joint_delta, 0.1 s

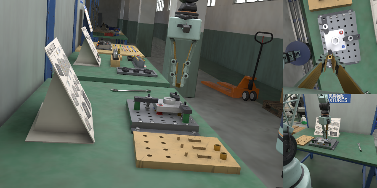R joints -3 32 123 2 25 -71, 649 43 135, 0 2 -100, 95 -31 -1, 16. Torso joints 161. Camera 944 1317 351, -12 -97 -22, -99 10 10

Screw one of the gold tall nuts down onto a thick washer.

R505511505475481490497
